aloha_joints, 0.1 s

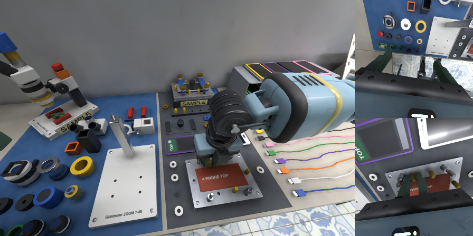R joints 132 33 -101 122 -87 80 -99, 414 -108 25, 0 1 -100, 12 -99 0, 18. L joints 159 67 -83 126 127 -112 67, 335 300 264, 1 1 -100, 0 -100 -1, 110. Torso joints 318. Base. Camera 223 -2 412, 71 -2 -71, -3 -100 0
[2.777, 1.163, -1.451, 2.196, 2.210, -1.962, 1.178, 1.00, 2.299, 0.585, -1.770, 2.129, -1.525, 1.402, -1.729, 0.17, 0.318, 0.000, 0.000, 0.000]

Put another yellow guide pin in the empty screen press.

[2.778, 1.163, -1.451, 2.196, 2.210, -1.962, 1.178, 1.00, 2.321, 0.588, -1.747, 2.130, -1.492, 1.422, -1.733, 0.17, 0.318, 0.000, 0.000, 0.000]
